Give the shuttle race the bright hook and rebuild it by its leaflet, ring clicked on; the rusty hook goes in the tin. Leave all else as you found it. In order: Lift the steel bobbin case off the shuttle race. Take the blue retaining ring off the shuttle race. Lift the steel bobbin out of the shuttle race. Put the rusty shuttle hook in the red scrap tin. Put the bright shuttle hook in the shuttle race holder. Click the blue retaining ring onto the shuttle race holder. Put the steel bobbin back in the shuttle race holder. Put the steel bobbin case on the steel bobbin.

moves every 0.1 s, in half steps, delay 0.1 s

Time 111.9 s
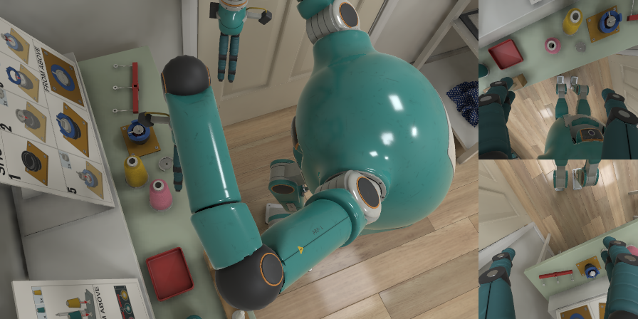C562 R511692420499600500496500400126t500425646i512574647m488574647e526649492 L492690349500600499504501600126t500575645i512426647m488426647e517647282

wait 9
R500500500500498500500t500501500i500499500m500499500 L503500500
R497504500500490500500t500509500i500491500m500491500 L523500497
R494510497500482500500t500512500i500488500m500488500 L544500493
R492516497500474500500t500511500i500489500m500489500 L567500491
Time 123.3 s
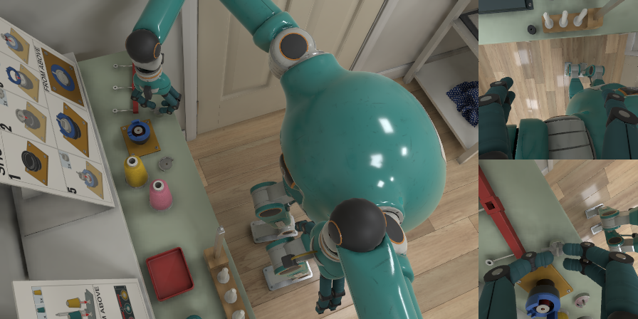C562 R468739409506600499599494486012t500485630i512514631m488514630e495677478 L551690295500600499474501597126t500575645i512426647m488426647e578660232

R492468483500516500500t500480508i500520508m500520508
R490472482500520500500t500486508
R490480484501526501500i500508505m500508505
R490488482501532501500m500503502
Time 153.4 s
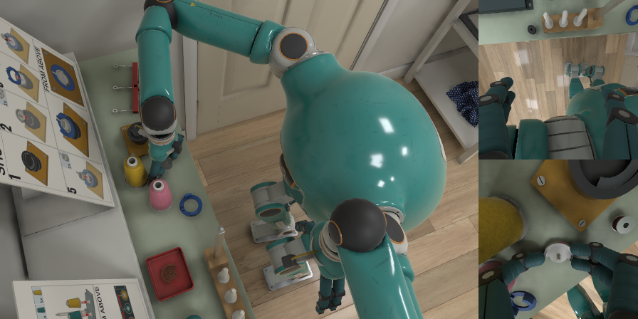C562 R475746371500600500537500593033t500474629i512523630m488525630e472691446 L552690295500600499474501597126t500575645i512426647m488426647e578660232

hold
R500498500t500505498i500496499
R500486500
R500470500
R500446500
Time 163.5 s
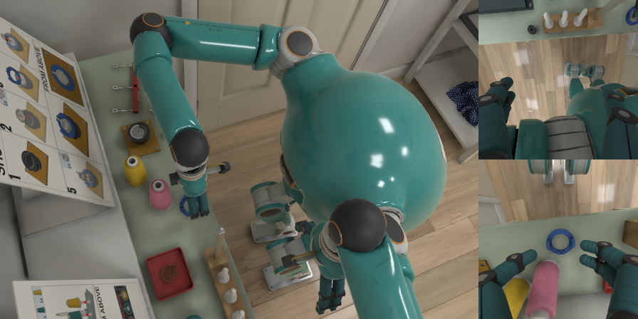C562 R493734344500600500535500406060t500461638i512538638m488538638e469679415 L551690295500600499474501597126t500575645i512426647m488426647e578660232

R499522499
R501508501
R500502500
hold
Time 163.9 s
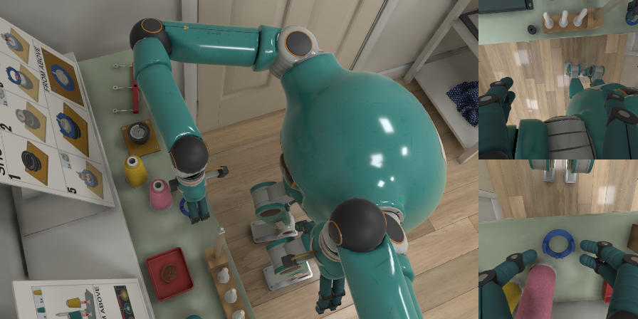C562 R493738344500600500537500407060t500461638i512538638m488538638e469682415 L552690295500600499474501597126t500575645i512426647m488426647e578660232

R500502500
R499510501
R499520501
R500522500
R500518500
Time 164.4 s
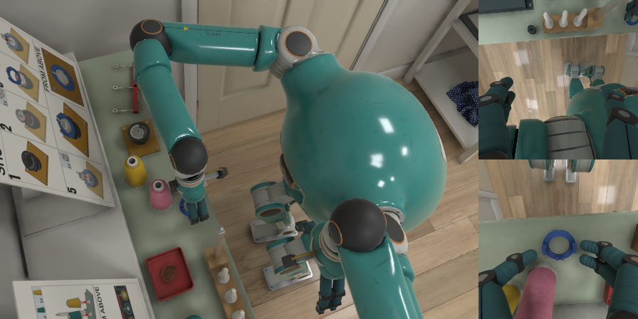C562 R492741344500600500537500407060t500461638i512538638m488538638e469684415 L552690295500600499474501597126t500575645i512426647m488426647e578660232

R500518500
R500516500
R500510500
hold
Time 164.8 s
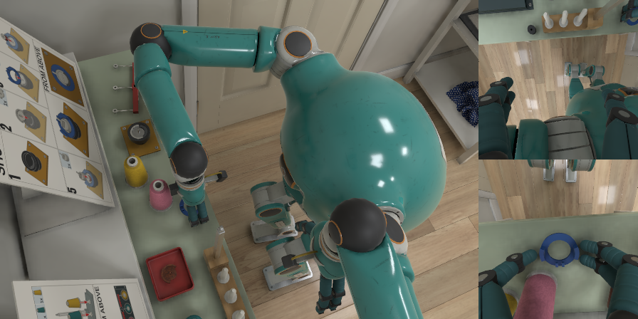C562 R492744344500600500537500407060t500461638i512538638m488538638e468686415 L551690295500600499474501597126t500575645i512426647m488426647e578660232

hold
Rt500504495i500495493m500495493
Rt500505493
Ri500495493m500495493
Rt500502497i500495497m500499499
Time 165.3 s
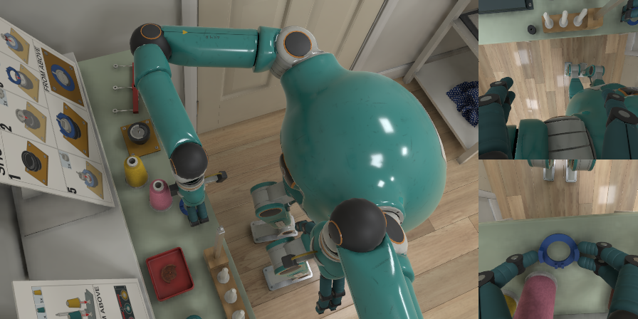C562 R492745344500600500537500407052t500465633i512534633m488534633e468687415 L551690295500600499474501597126t500575645i512426647m488426647e578660232

Rt500506503i500494500m500494500
Rt500516500i500488499m500487498
Rt500524495i500483496m500482495
Rt500524492
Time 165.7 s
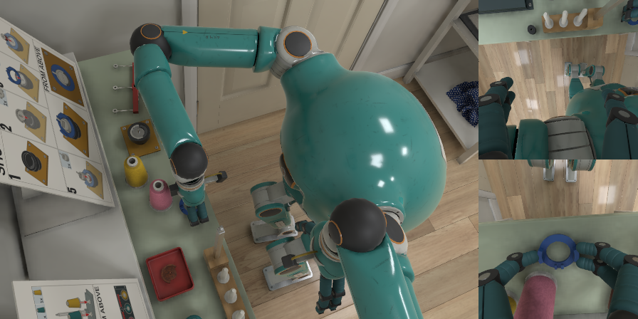C562 R492745344500600500537500407048t500466635i512531632m488531632e468687415 L551690295500600499474501597126t500575645i512426647m488426647e578660232

Rt500524487i500483491m500482491
hold
Rt500523488i500483492m500482492
Rm500483493
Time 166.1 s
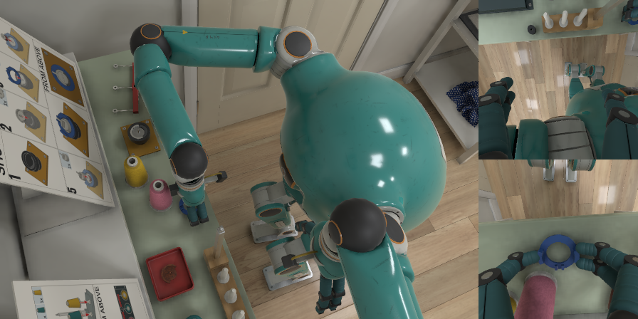C562 R492745344500600500537500407047t500467634i512531631m488531631e468687415 L551690295500600499474501597126t500575645i512426647m488426647e578660232

hold
R500490500
R500474500
R500452503
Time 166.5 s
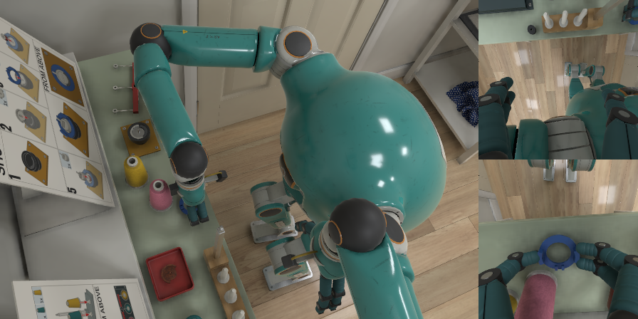C562 R492743344500600500537500407047t500467633i512531631m488531631e468686415 L551690295500600499474501597126t500575645i512426647m488426647e578660232

R498432510e504458510
R495438535e504460535
R491464571e505478574
R475488592e507494602
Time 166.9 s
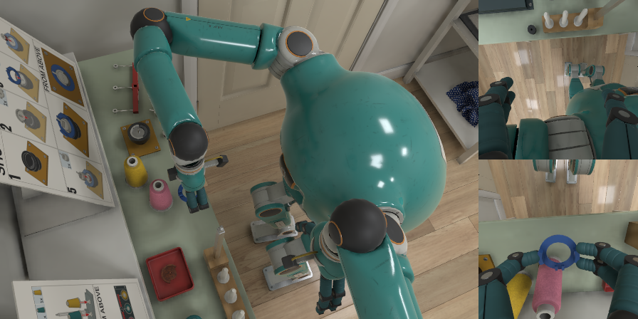C562 R492731350499600500537500407047t500467633i512531631m488531631e469679419 L552690295500600499474501597126t500575645i512426647m488426647e578660232

R454498593e514502606
R440500587501500499500e522502602
R435500583
R431500578i500484494m500483494
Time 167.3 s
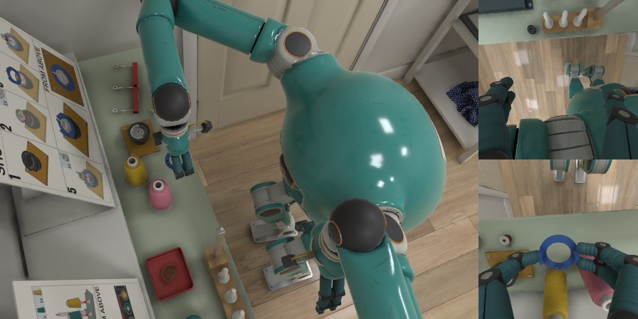C562 R481730370500600500537500407047t500467633i512531631m488531631e472678441 L551690295500600499474501597126t500575645i512426647m488426647e578660232

R426500576
R423500564
R420500550501498501500
R432506533
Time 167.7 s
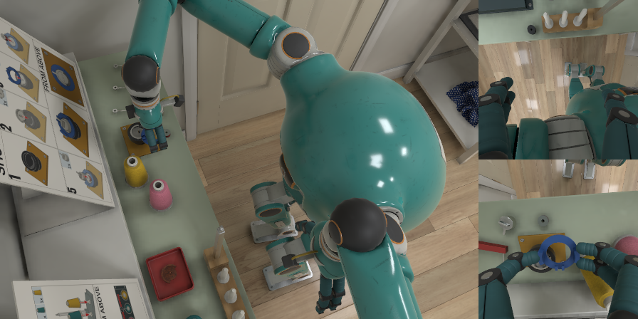C562 R465730385501600500537500407047t500467633i512531631m488531631e478680457 L552690295500600499474501597126t500575645i512426647m488426647e578660232

R457516519
R480516508
hold
hold
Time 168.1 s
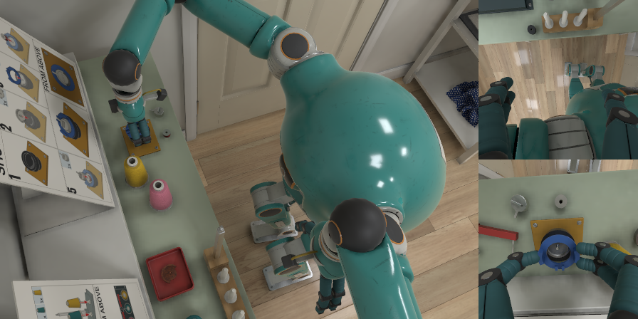C562 R457733389500600500538500407047t500467633i512531631m488531631e479681459 L551690295500600499474501597126t500575645i512426647m488426647e578660232

R500500500
hold
R500502500
R503506500
R504510501t500523488i500484495
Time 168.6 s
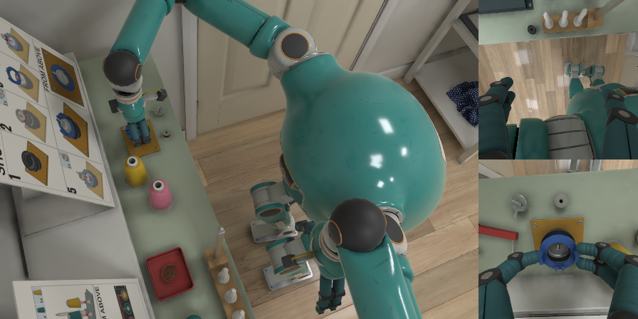C562 R457733389500600500538500407047t500467633i512531631m488531631e479681459 L551690295500600499474501597126t500575645i512426647m488426647e578660232

R503510503500502500500
R501510501
R501510501
R501512501e501498501
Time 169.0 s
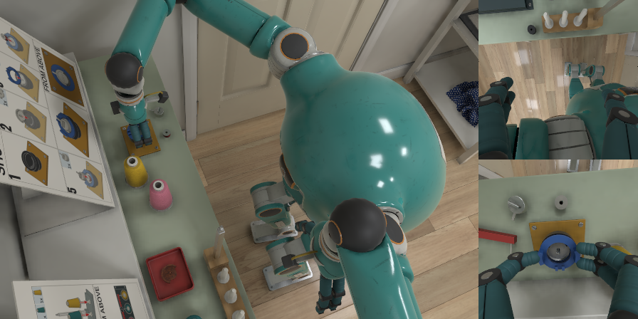C562 R458735389500600501537500407047t500467633i512531631m488532631e480682460 L551690295500600499474501597126t500575645i512426647m488426647e578660232

R500512500
R500514500
R500518500499500499500
R500522500
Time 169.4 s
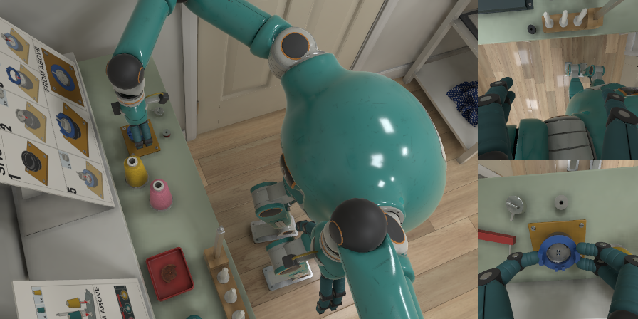C562 R458736389500600500537500407047t500467631i512531630m488532630e480682460 L552690295500600499474501597126t500575645i512426647m488426647e578660232

R500526500
R500528500t500521494i500483494m500482494
R500532500
R497502500501500499500
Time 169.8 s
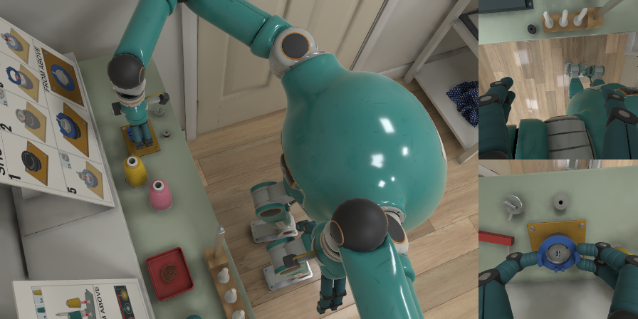C562 R458737389499600499537499407047t500467631i512531629m488531629e480682461 L552690295500600499474501597126t500575645i512426647m488426647e578660232

R499500501
hold
hold
hold
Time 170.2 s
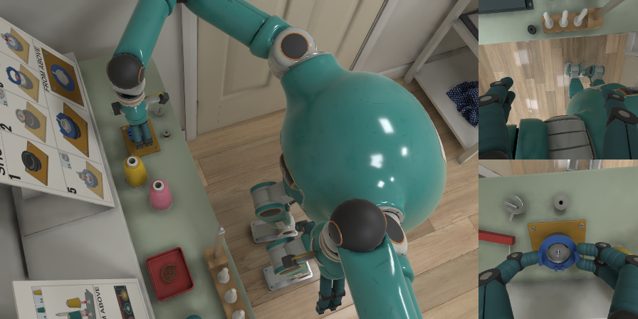C562 R458736389499600500537500407047t500467632i512531630m488531630e480682461 L552690295500600499474501597126t500575645i512426647m488426647e578660232

hold
hold
R500502500
R500500500
R500496500
R500494500
Rt500522492
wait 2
R500500500500500500500
hold
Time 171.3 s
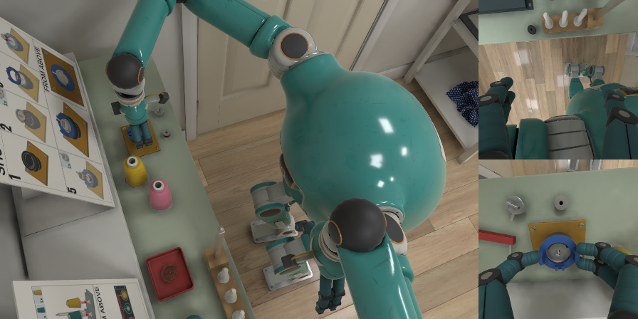C562 R458736389500600500537500407047t500467633i512531630m488532630e480682460 L551690295500600499474501597126t500575645i512426647m488426647e578660232

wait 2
Rt500518493i500486495m500485495
R500496500t500507498i500494498m500494498
R500494500t500499501i500501500m500501500
Rt500498503i500502502m500502502
Rt500497504i500503503m500503504
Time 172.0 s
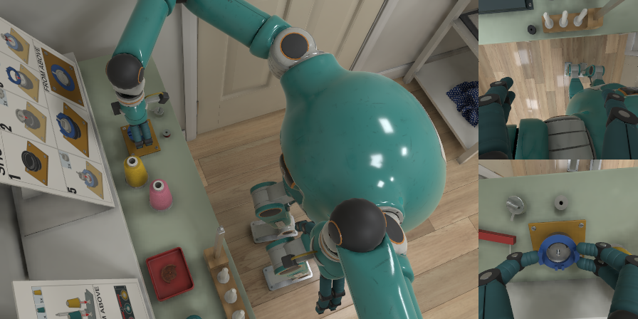C562 R458736389500600500537501407049t500466633i512532631m488532631e480682460 L551690295500600499474501597126t500575645i512426647m488426647e578660232

Rt500496506i500504505m500503506
Rt500497504i500504507m500504507
Rt500499500i500503505m500502504
Rm500501502
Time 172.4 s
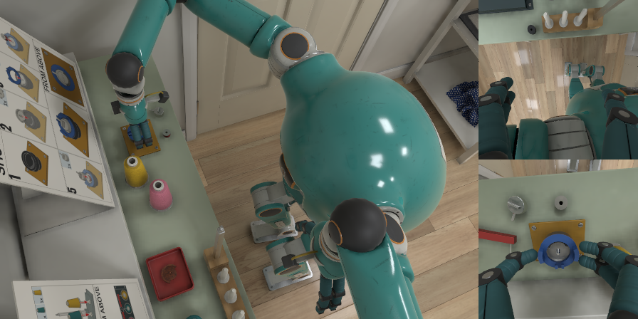C562 R458735389500600500537500407058t500461639i512537636m488537637e480682460 L551690295500600499474501597126t500575645i512426647m488426647e578660232

hold
hold
Rt500499500
hold
R500498500
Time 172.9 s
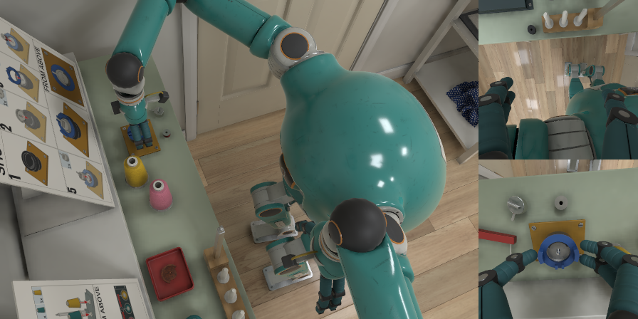C562 R458735389500600500537500407060t500461638i512538639m488538639e480682460 L551690295500600499474501597126t500575645i512426647m488426647e578660232

R500496500t500502498i500496496m500497496
R504484501500498500500t500512492i500488492m500488492
R510472504500492500500i500488493
R525474509500476500500i500490495m500490495
